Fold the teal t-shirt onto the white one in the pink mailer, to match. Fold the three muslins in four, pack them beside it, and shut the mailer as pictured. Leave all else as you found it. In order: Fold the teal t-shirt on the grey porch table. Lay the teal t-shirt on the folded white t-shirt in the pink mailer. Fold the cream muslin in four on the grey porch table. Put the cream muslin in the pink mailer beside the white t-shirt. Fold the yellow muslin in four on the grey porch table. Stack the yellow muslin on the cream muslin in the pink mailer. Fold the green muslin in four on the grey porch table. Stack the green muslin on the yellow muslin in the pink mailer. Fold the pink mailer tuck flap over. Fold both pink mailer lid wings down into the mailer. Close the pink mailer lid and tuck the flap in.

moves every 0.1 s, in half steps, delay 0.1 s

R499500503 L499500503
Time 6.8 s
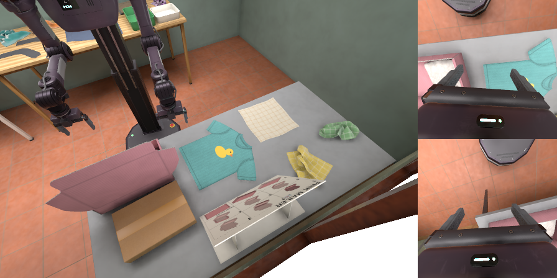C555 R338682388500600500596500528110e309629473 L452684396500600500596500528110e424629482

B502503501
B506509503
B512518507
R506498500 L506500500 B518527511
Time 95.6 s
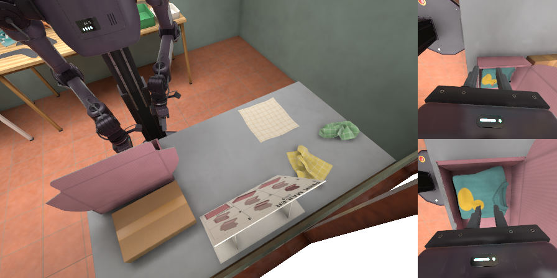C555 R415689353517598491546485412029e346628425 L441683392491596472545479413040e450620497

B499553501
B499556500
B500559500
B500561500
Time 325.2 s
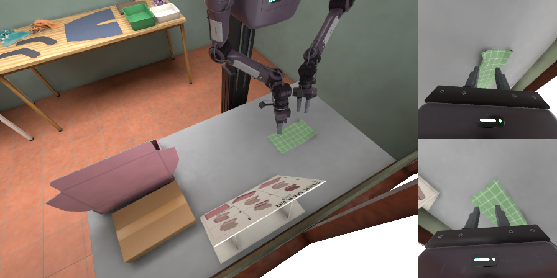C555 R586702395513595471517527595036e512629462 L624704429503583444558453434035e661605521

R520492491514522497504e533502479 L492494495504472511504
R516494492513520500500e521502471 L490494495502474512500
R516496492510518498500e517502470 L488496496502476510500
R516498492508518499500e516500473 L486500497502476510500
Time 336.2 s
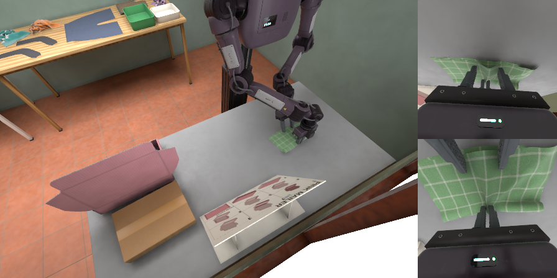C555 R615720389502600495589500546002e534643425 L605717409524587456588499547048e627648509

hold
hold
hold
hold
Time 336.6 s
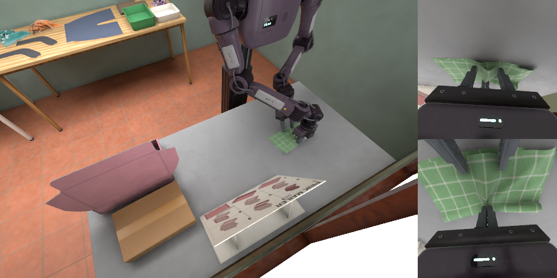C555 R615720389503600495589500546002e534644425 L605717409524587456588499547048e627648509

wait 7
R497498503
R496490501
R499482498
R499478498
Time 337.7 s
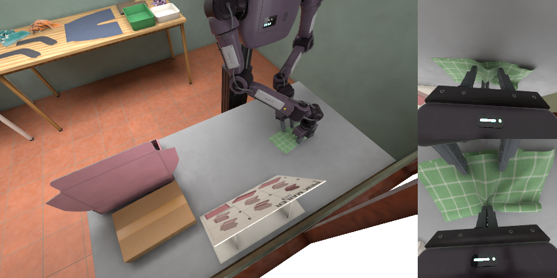C555 R614720389502600495589500546002e533644425 L605717409524587456588500547048e627648509

R500480500
R500484500
R500492500
hold
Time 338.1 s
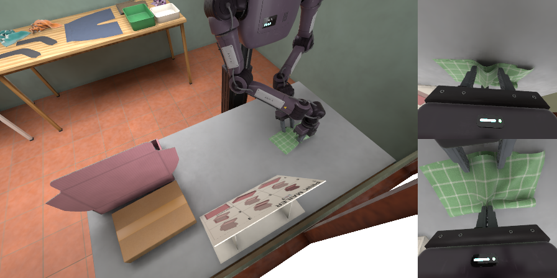C555 R615716389502600495589500546002e533644426 L605717409524587456588500547048e627648509

hold
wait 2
R498498501 L499502498498500501500
R498496501 L501506496497500499500
R499496503 L502508495497500499500
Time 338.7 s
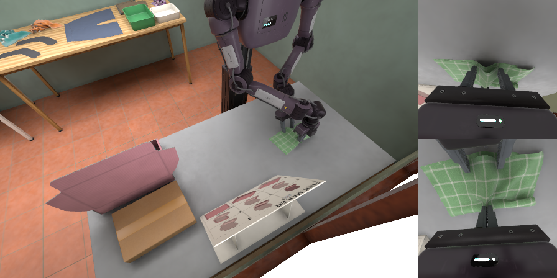C555 R615715389502600495589500546002e533644426 L605718408524586455588500547048e627648509

R499496503 L502508493497500499500
R500496500 L502508493497500499500
R500496500 L501506496497502499500
hold
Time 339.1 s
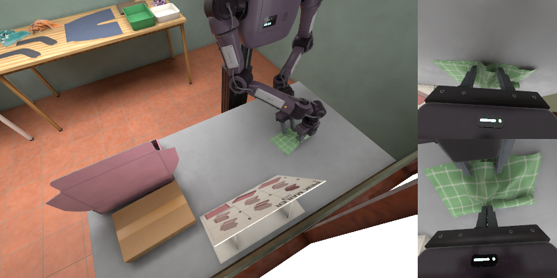C555 R615714389502600495589500546002e533644426 L605719406524585453588500547048e626649508

hold
hold
L501506502500500500494
hold
L501506502
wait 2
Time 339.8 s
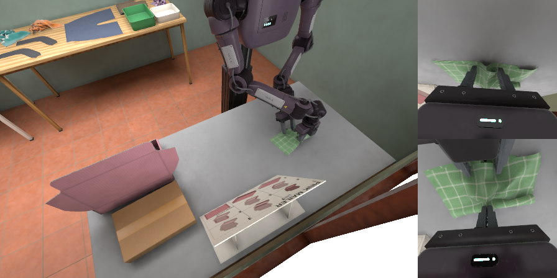C555 R615714389502600495589500546002e533644426 L605719406524585453589500546048e627649508

hold
L501506502502500499494
hold
hold
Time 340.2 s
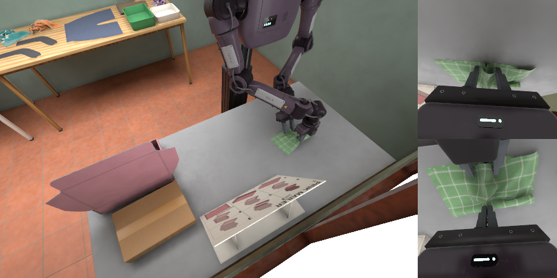C555 R615714389502600495589500546002e533644426 L606719406525585453589500546036e627649508

hold
L499506503500500500493
L501506502
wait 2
L499506503502500499494
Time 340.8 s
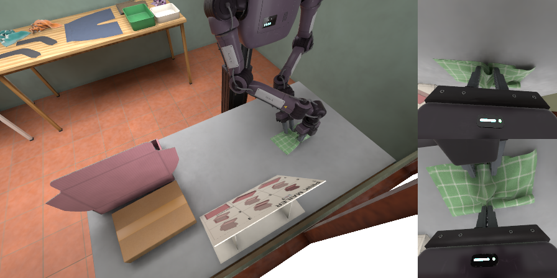C555 R615714389502600495589500546002e533644426 L606719406525585453589500546030e627649508

L501506502
hold
L501506502500500500493
hold
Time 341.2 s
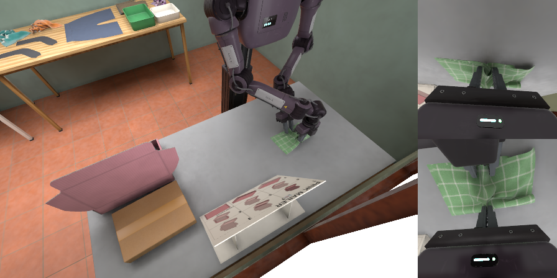C555 R615714389502600495589500546002e533644426 L606719406525585453589500546024e626649508

hold
L501506502502500499494
hold
hold
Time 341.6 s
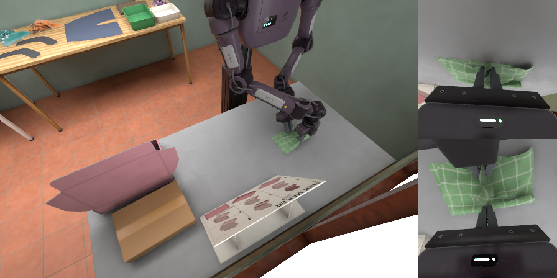C555 R615714389502600495589500546002e533644426 L606719405525585453588500547012e626649507

hold
L501506504500500500496
L501506502
hold
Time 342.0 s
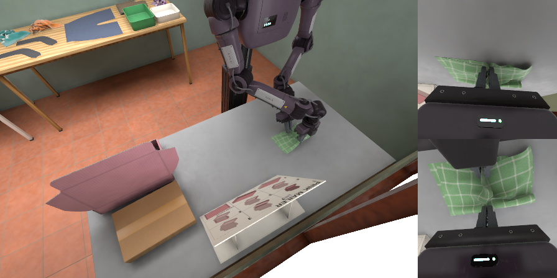C555 R615714389502600495589500546002e533644426 L606719405524585453588501547006e626649507

hold
L501506504502500499495
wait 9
R498496501 L501502504
R498484501e499484498 L501490504e502484499
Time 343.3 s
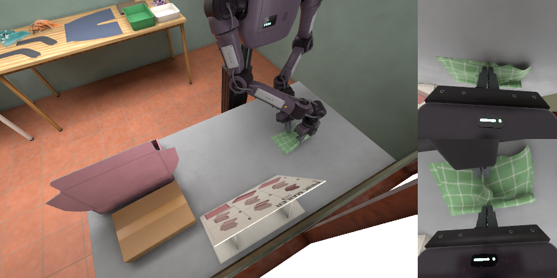C555 R615714389502600495589500546002e533644426 L606719405524585453588500547003e626649507

R499468503e501466497 L501472502e501466497
R499454503e502456499 L498456501e502458499
R499446503e501458502 L499448503e503458501
R498450501e501460502 L499450503e503458501
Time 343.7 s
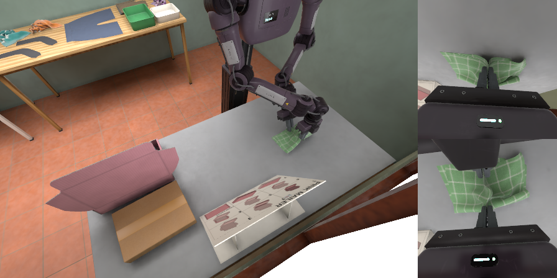C555 R615708389502600495589500546002e533638426 L606713405525585453588500547003e627643507

R499458503e500460500 L498458501e500460500
R499462503e502460499 L498460501e499460498
R498462501e501458497 L500462500e500460500
R498468501e501458497 L498468501e497460499
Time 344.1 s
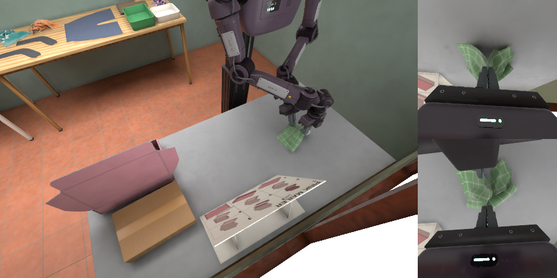C555 R615698389502600495589500546002e533629426 L606703405525585453588500547003e627634507

R498480501e501466497 L498480501e496470499
hold
hold
hold
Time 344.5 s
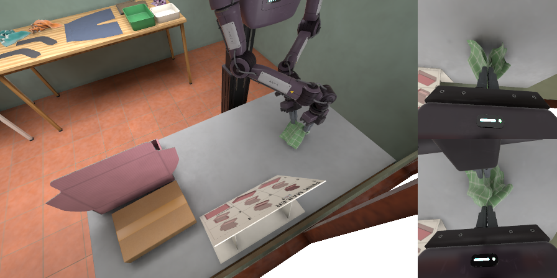C555 R615693389502600495589500546002e533623426 L606699405525585453588500547003e626627507

hold
hold
hold
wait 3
Re502496489
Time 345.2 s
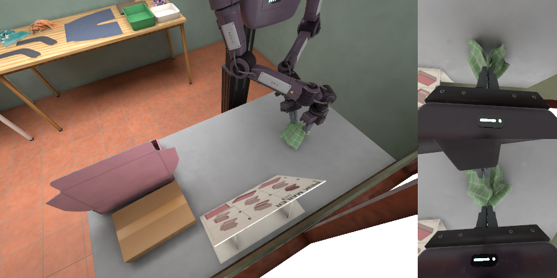C555 R615693389502600495589500546002e533623426 L606699405525585453588500547003e627628507

L499498503
R496482495502510499500 L496474508500510500500
R491462493504520501500 L495444515501522502500
R485456493503526501500 L495442515502526499500
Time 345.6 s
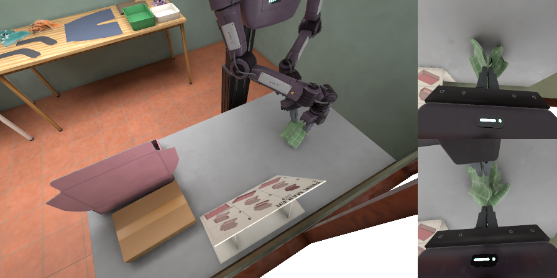C555 R614690388502600496591499541002e533623425 L606695406522585452591500542003e628627508

R481466494501526502500 L497456510502526495500
R478474491500526500500 L495468504502526495500
R476478492501528496500 L493476498502528493500
R471480496501530496500 L491478499504528492500
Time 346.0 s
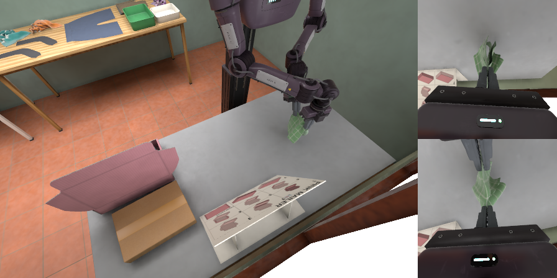C555 R610683386502600497597499522002e532624429 L605685407514585450597497523003e635624513

R469482496501530496500 L491478499503528490500
R467482497500530494500 L489478498501530491500
R465482498499530492500 L488480496501532491500
R464484500499530492500 L485482495501532491500
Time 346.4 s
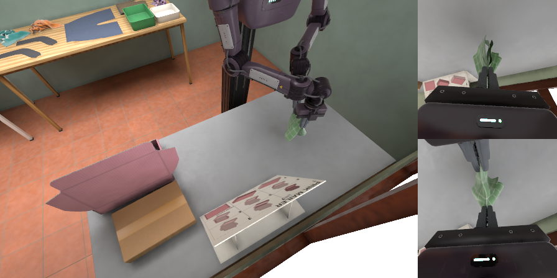C555 R603679385506600497600494499002e527627435 L603681407509585449599490500003e638623514

R464484500501532491500 L483482495499532492500
R462484501500532489500 L483482494498532490500
R461486504500532489500 L483484494500532489500
R461488504500534489500 L483486494500534489500
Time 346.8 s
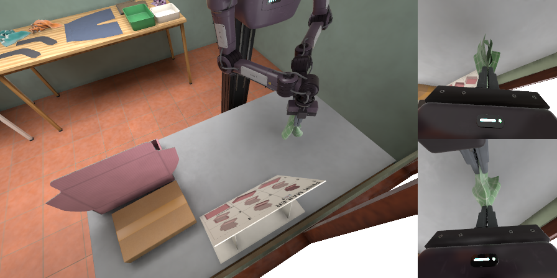C555 R595676385512599495596487475002e521629443 L600677405502585447595482475003e640622514

R461488504500534489500 L483486494498534490500
R462488505500532489500 L482486492498532490500
R461488504500530487500 L482488492501532491500
R463490503498530488500 L481490494501532491500
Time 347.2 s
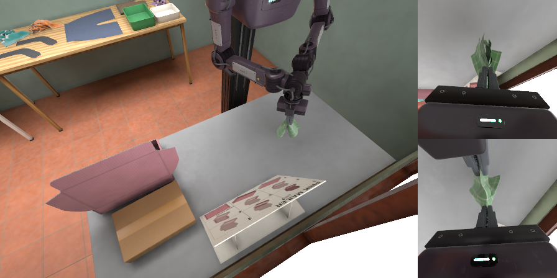C555 R587673385519598491585479452002e514630451 L596674403496585447584475452003e641622512

R462490505498530488500 L479490495498530490500
R464490507500528487500 L480490492498528490500
R466492506500528489500 L483492494499528492500
R468494505498526490500 L485492495499526492500
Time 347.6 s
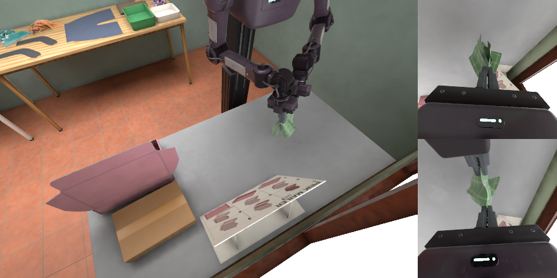C555 R579671386526596486570471434002e507629461 L592672401490585449569469435003e640623509

R468494505498524490500 L485492493499524492500
R470494507498522490500 L485494493500522494500
R472494506499520492500e481488528 L485496495498520494500
R475496507499516492500e484490525 L486496497498518494500
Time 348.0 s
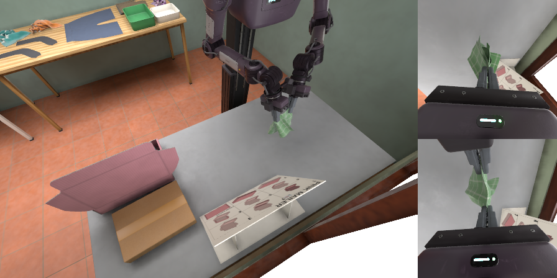C555 R572670387530593480555466423002e503627469 L589671399486586451555465424003e639624505

R479496506499514492500e488490526 L489496498500516494500
R482498504498512494500e492490524 L490496497499512496500
R485498505499510496500e492492520 L492498496499510498500
R491498505 L496500499499506498500
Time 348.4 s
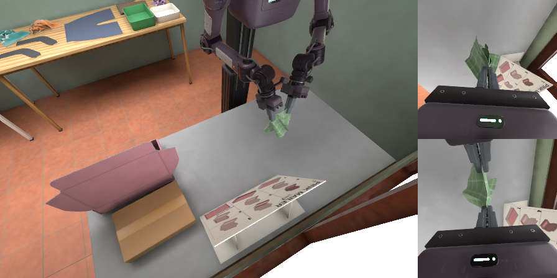C555 R568669388532592476545463419002e500624475 L587670398483586451544463419003e639624502

R494500502499502498500
R498500501 L499500503
hold
hold
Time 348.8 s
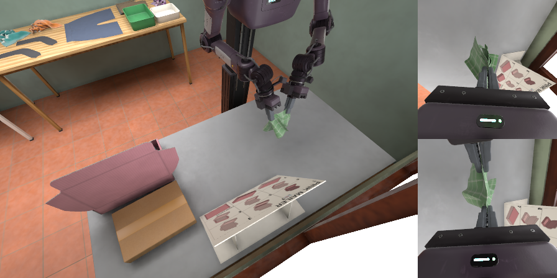C555 R567669388533591475543462418002e500623477 L586670398483586451543462418003e639625502

hold
hold
hold
hold
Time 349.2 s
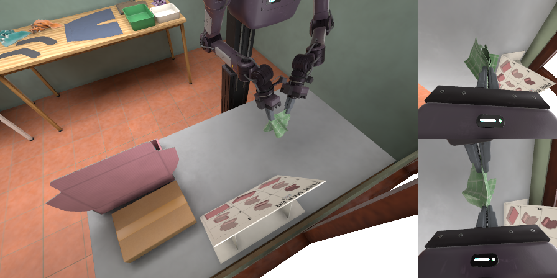C555 R567669388533591475543462418002e500623477 L586670398483586451543462418003e639625502

hold
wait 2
R502500499498502507500 L499498503503502501500
R502502499497506514500 L499496503
R498506501496508518500 L498494501503500503500
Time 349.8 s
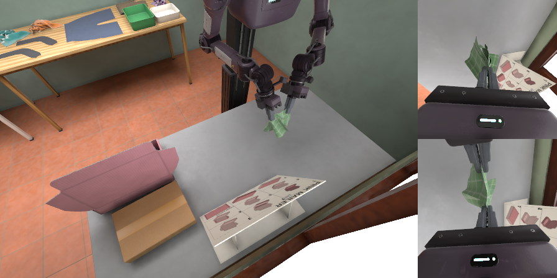C555 R568669388531592475543463418002e496624474 L587670398482586452543463418003e638625502

R498506501496508518500 L496492501504500505500
R500506500497506520500 L497492503504502505500
R501506502497506520500 L499492504504502505500
R500504500495506517500 Le490502497
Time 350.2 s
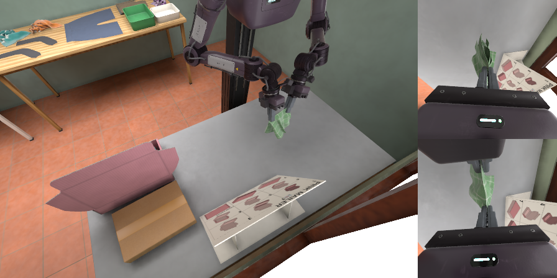C555 R567671388515594471544467417002e482625450 L586669398480587454543466416003e634626502

R497508503497506514500 L497494503503500501500
R496508501496506512500 L497492503502500499500
hold
L494490502
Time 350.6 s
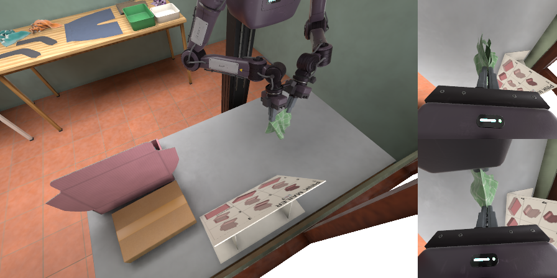C555 R568671388510595469543468416002e481624442 L587669399477587456544469416003e632627502

R498508501497502510500
hold
hold
hold
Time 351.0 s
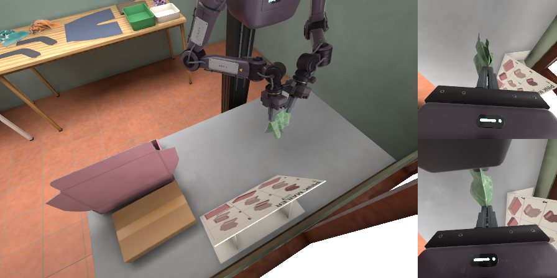C555 R567671388509595470543469415002e481624442 L587669399477587456544469416003e632627502

hold
hold
hold
hold
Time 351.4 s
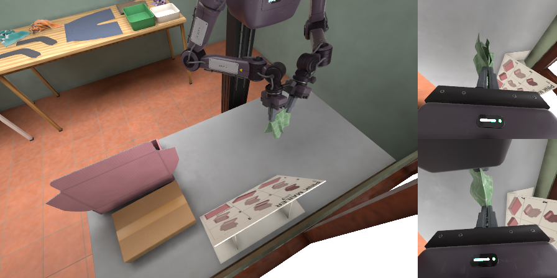C555 R567671388509595470543469415002e481624442 L587669399477587456544469416003e632627502

hold
hold
hold
hold
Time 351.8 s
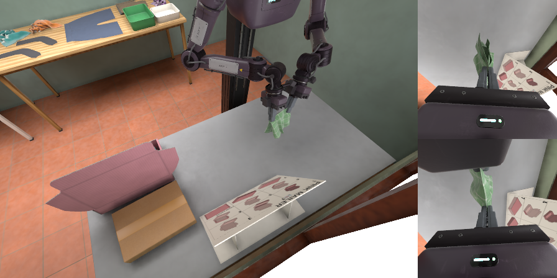C555 R567671388509595470543469415002e481624442 L587669399477587456544469416003e632627502

hold
hold
hold
hold
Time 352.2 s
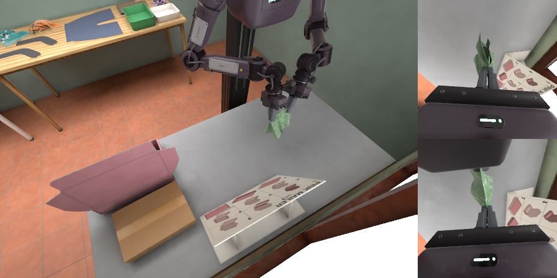C555 R567671388509595470543469415002e481624442 L587669399477587456544469416003e632627502

R498504501 L496492501497502503500
R498502501495502510500 L496494501493504511500
R498500501495502510500 L498498501492504514500
R496498501 L500500500493506515500
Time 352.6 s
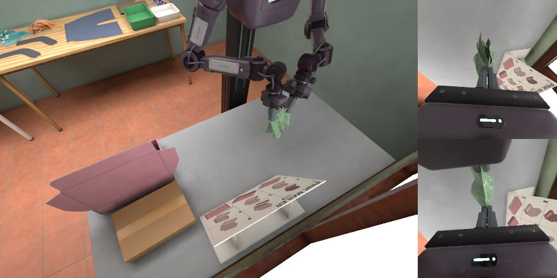C555 R567670388507595469543469415002e480623439 L586669399472584454544469416003e633626503

R498496501 L503502501492506514500
R498494501498500501500 L503504503493504511500
hold
R499498503 L501502504
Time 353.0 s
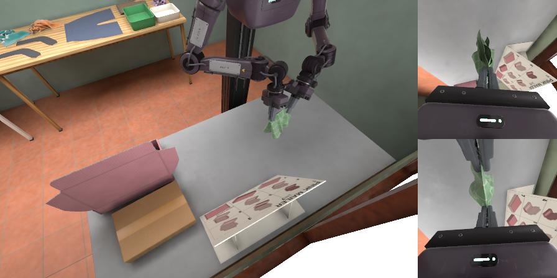C555 R567670388504594467544469416002e480623435 L586669398462578451544468416003e635625506

L501502502500500500500
hold
hold
L501498504
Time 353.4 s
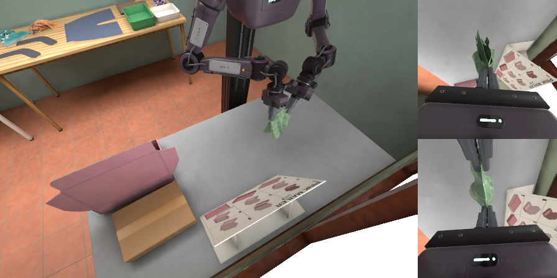C555 R567670388504594467544469416002e480622435 L586670398461578451544469416003e635625506

hold
hold
hold
hold
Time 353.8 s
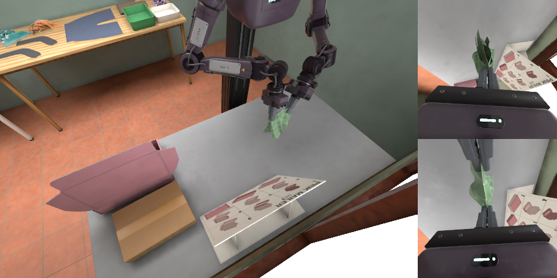C555 R567670388504594467544469416002e480623435 L586670398461578451544468416003e635625506

hold
hold
hold
hold
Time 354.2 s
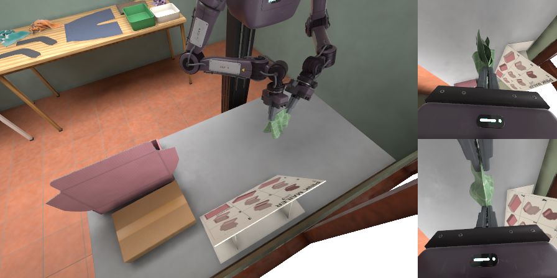C555 R567670388504594467544469416002e480623435 L586670398461578451544469416003e635625506

R498516501505500502500 L501518502505500502500
R498536501510500505500 L501536502512500504500
R501552502515500505500 L501550502517500505500
R500558500519500506500 L501558502517500506500
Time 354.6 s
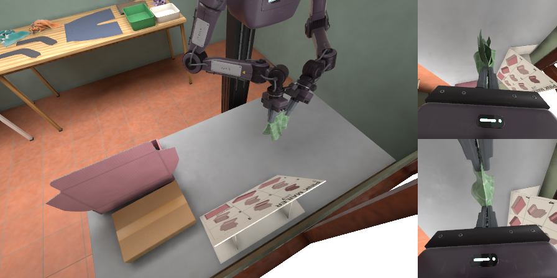C555 R567675388502596473545475414002e482624439 L587675398459580455544474414003e634626504

R498562501519500506500 L499562503520500508500
R499564503519500506500 L499564503520500508500
R499560503518498504500 L499560503519500506500
R499554503517498505500 L499554503517500506500
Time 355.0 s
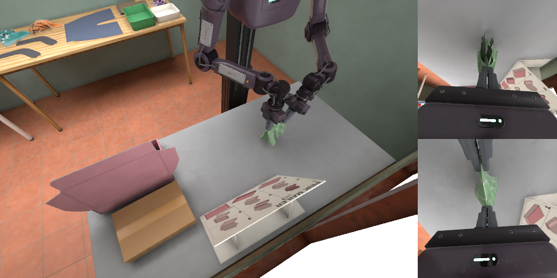C555 R567689388498599488546490412002e494628447 L587689398455583467546490412003e632627497

R499542503514500503500 L499544503513500506500
R501530502510500503500 L499530503510500503500
R501514502504500501500 L499514503
hold
